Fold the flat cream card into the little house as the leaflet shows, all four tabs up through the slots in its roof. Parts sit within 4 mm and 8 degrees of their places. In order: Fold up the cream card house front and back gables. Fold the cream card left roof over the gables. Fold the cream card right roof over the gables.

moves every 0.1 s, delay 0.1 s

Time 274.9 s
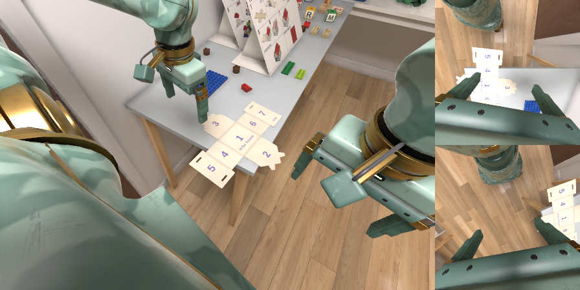C554 R539577279500600499429500570110e597520236 L476589340500600500430500571110e407513333 E546554

hold
B500499502
B501496506
B502493512
B504489518
B505485523
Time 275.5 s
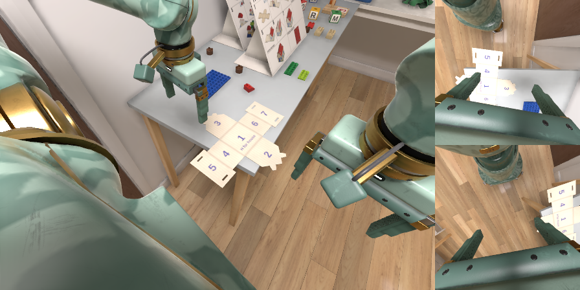C554 R539577279500600499429500570110e597520236 L476589340500600500430500571110e408513333 E546554

B506482529
L500499499 B507479536
B509475541
B510472546
B511469551
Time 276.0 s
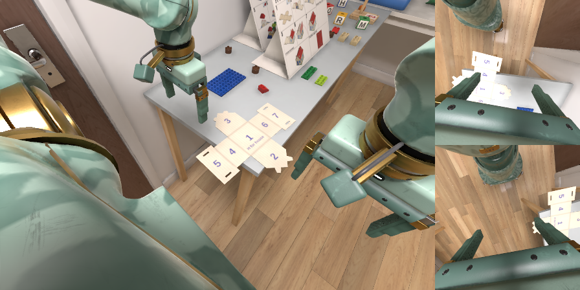C554 R539577279500600499429500570110e597521236 L476589340500600499430500571110e407513333 E546554

R500499499 B512466556
B513464560
B514462564
B516459568
B517457572
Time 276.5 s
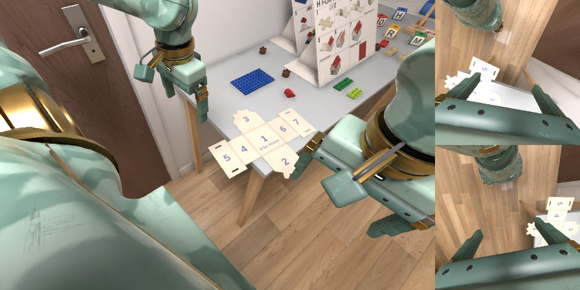C554 R539577279500600499429501570110e597520236 L476589340500600499430500571110e408513333 E546554

B517455575
B517454577
B518453579
B519451581
B519450583
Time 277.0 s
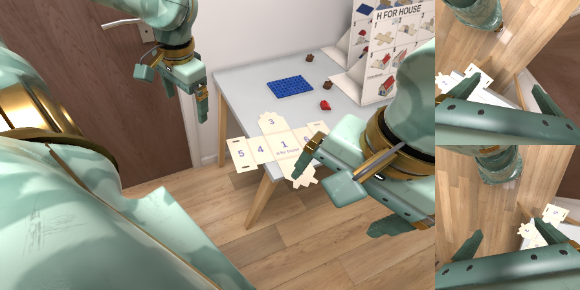C554 R539577279500600499429501570110e597520236 L476589340500600499430500571110e407513333 E546554

B520450584
B520450584
B520449585
B520450584
B519450583
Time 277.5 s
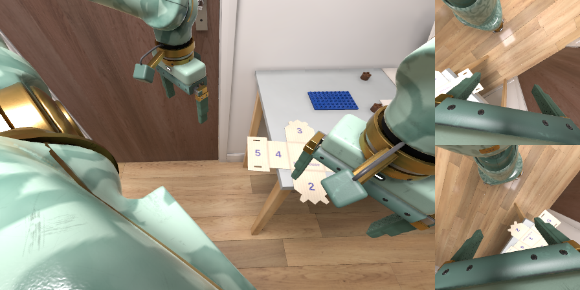C554 R539577279500600499429500570110e597520236 L476589340500600500430500571110e407514333 E546554

B519451582
B519452581
B518453579
B518454576
B517456574
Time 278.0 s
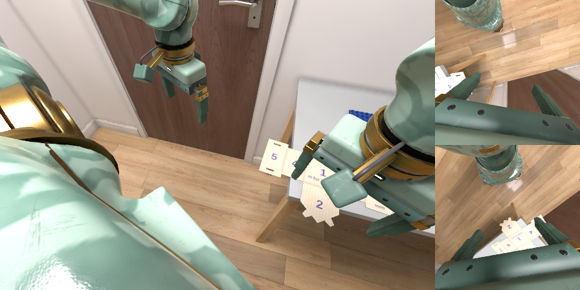C554 R539577279500600499429500570110e597520236 L476589340500600500430500571110e407514333 E546554

B516458571
B515460567
B514462563
B513465558
B512467554
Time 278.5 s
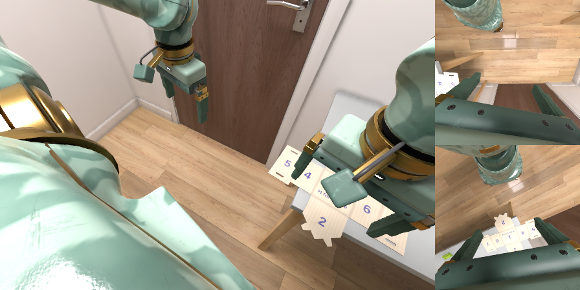C554 R539577279500600499429500570110e597520236 L476589340500600500430500571110e407513333 E546554

B510470549
B509474544
B508477539
B507479533
B506483527
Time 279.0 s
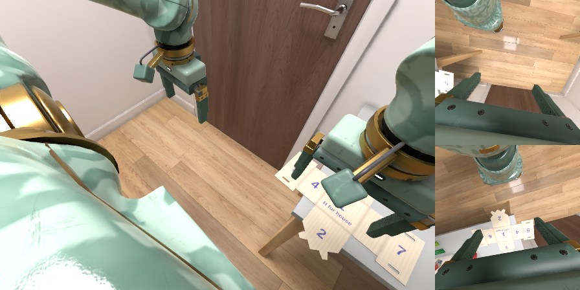C554 R539577279500600499429500570110e597520236 L476589340500600499430500571110e407513333 E546554

B504487522
B503490516
B502494510
hold
hold
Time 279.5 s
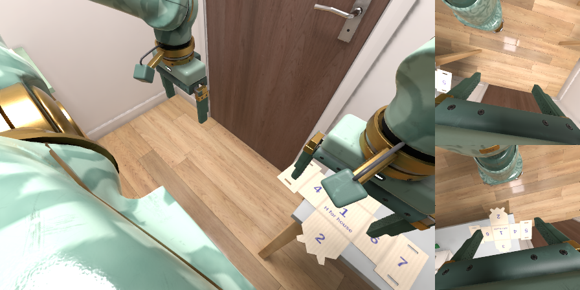C554 R539577279500600499429500570110e597520236 L476589340500600500430500571110e407513333 E546554

hold
hold
hold
hold
R498499500500501501500
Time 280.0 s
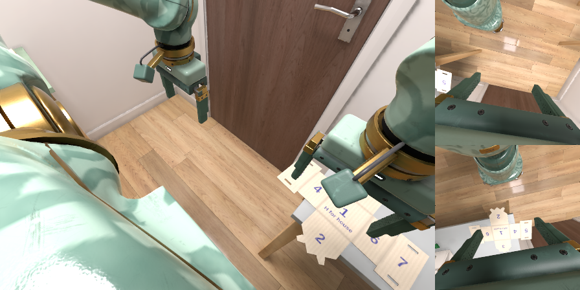C554 R539577279500600499429500570110e597520236 L476589340500600499430500571110e407513333 E546554

R496497500501503503500e501499498
R493495501501506506500e501497497
R490493501501509508500e502497496
R486491501501511510500e503497495
R483489502501513513500e504497493
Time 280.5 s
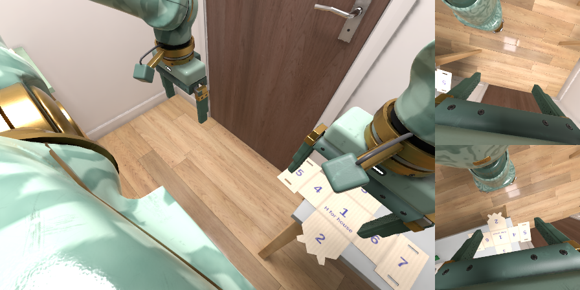C554 R534574279488599501439492579110e598519234 L476589340500600499430500571110e407513333 E546554

R479485502500515516500e504495492
R475482502498518519500e505495491
R471479502496520522500e505496491
R468476502494521525500e505497491
R465474500491522527500e505499492
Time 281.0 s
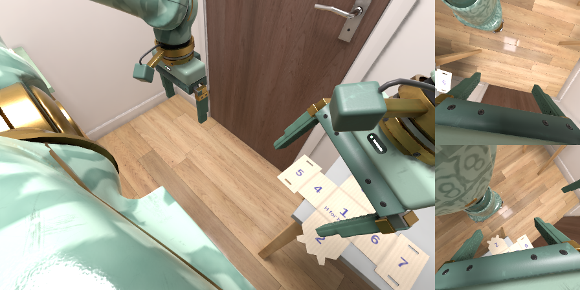C554 R520564280454589506476481595110e600516230 L476589340500600499430500571110e407513333 E546554

R463474500488522529500e505501493
R462473501484522531500e502501497
R463474502481522531500e502503499
R466476506478523531500e502506501
R471478511475525532500e501506502
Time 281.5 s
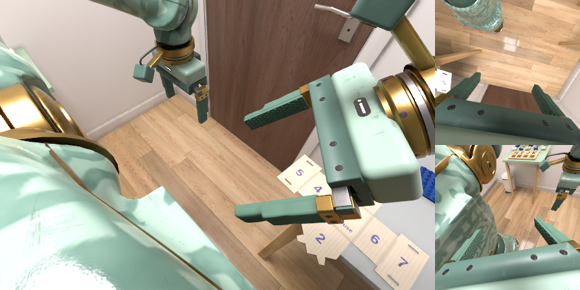C554 R500550282418555511523514596110e600516229 L476589340500600499429500571110e407513333 E546554

R478482517472527531500e501508503
R486487524469529529500e500510505
R495492531467531528500e500507504
R505498536466534527500
R516507539465536525500
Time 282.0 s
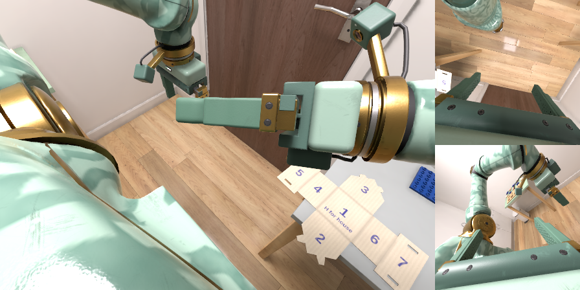C554 R495545297412523541542578546110e600520231 L476589340500600499429500571110e407514333 E546554

R525514539465537524500
R533521537465538522500e502508501
R539529531465538520500e501507501
R543535522465538518500e503507499
R544539513466538516500e502507500
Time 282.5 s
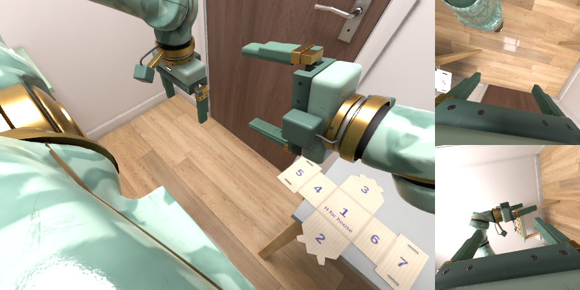C554 R514558315445534576508593465110e601523231 L476589340500600500430500571110e407514333 E546554

R544543503467536513500e502508500
R542544493469535511500e501504500
R539544484470533508500e500504501
R534542476471530505500e499504502
R530538470472527504500e500504501
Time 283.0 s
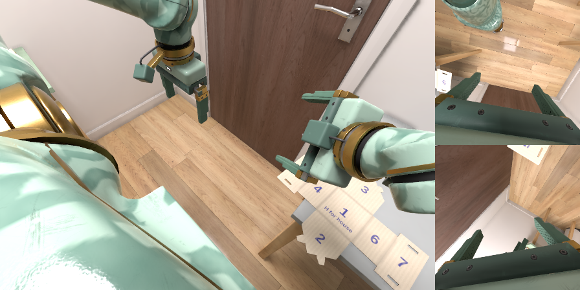C554 R536581309484571569457558430110e602527231 L476589340500600499430500571110e407514333 E546554

R526533466474525502500e500503501
R523528464476522500500e500503501
R519523464479519499500e499502501
R515518465481516498500e501503500
R512514468482513497500e498503503
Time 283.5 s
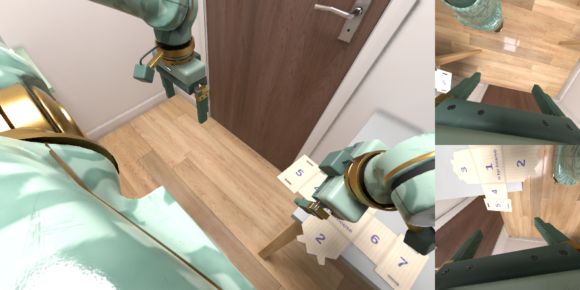C554 R548595291505593536430529435110e603529230 L476589340500600500430500571110e407514333 E546554

R510511472484511497500e500503502
R508507476487509498500e500502501
R506505480490506498500e499499501
R504503484492504498500e499499501
R502502489494503498500e499501502
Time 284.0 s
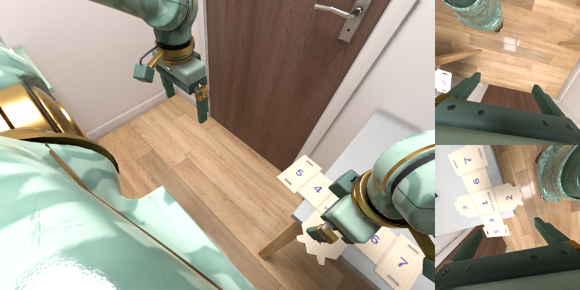C554 R552598279513598514421518441110e603530231 L476589340500600500430500571110e407514333 E546554

R501501494497502499500
R501500498
hold
hold
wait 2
L499500500500499499500
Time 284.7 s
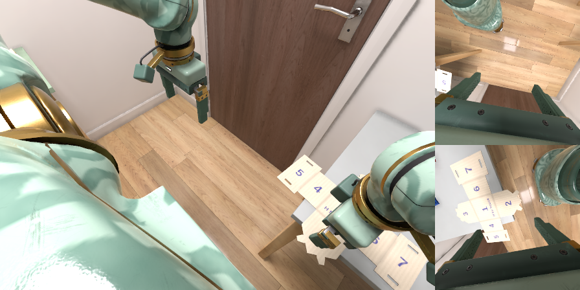C554 R553599277514598511421518442110e603530231 L476589340500600499430500571110e407514333 E546554

L499501502499497498500
L498502503498495498500
L498504504497493497500e490517499
L500506503497492495500e488526499
L502508502496491495500e489529500
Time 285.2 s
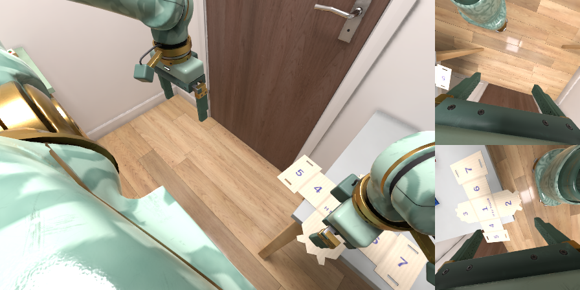C554 R553599277514598511421518442110e603531231 L476591341505600496424506564110e403522332 E546554

L505510501494491495500e494533502
L510512499493492494500e497536503
L516514496493494494500e502539506
L522514493492496494500e509542508
L529513491492499495500e518541512
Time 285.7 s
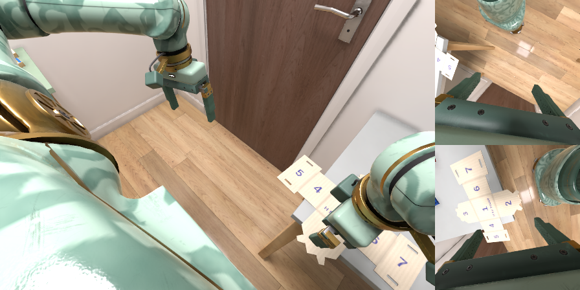C554 R553599277514598511421518442110e603531231 L482597341517598485417522551110e403542335 E546554

L535511488493501496500e526536515
L539509485495503497500e532531516
L541505484497506498500e539524517
L542502483499508500500e545516518
L541499483501509501500e549507518
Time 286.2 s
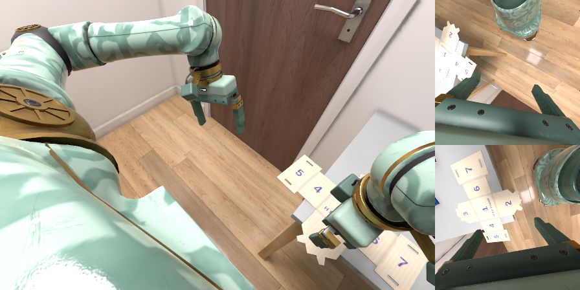C554 R553599277514598511421518442110e603530231 L502602334520594474421532553110e422557344 E546554

L538497484503510502500e549500516
L534495485506510503500e549493513
L530493488508510504500e547487510
L526492491510509504500e542482508
L522492494511507504500e538481505
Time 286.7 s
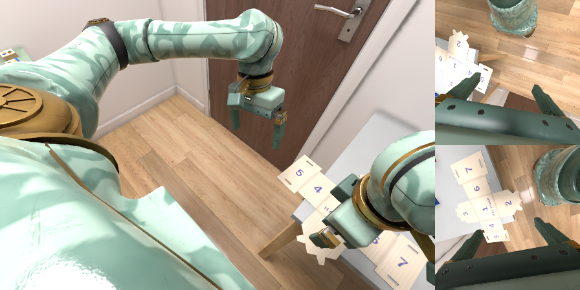C554 R553599277514598511421518442110e603531231 L521600326509598480431520570110e448553351 E546554

L517492497510506504500e533481502
L513493499509505504500e526481501
L510494500508504503500e520484500
L507495501507502502500e515488499
L504496501504501501500e509492499
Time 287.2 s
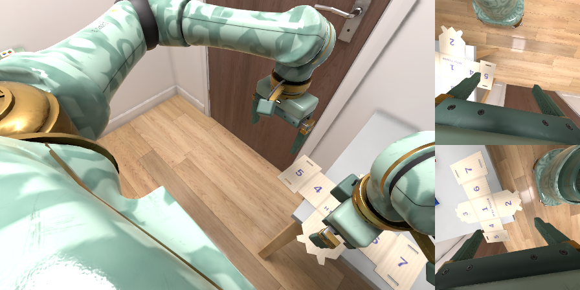C554 R553599277514598511421518442110e603530231 L529597326501600497438502578110e461543352 E546554

hold
hold
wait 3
L499499499
hold
hold
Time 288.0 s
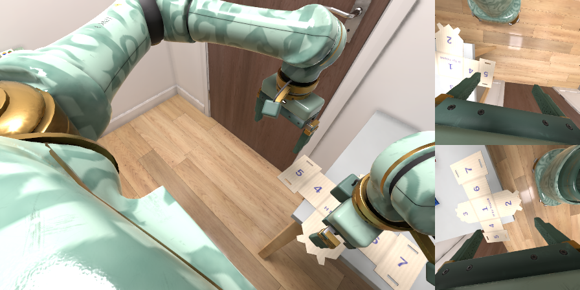C554 R553599277514598511421518442110e603531231 L530596326500600500438500579110e462543352 E546554

hold
E489498
E464493
E431487
E399481
E376477
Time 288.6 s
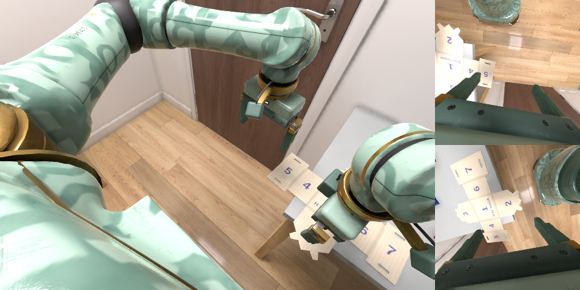C552 R544599286512598513432518429110e602531249 L513597330500600500425500566110e441543343 E535552

E367476
E372477
E391480
E423486
hold
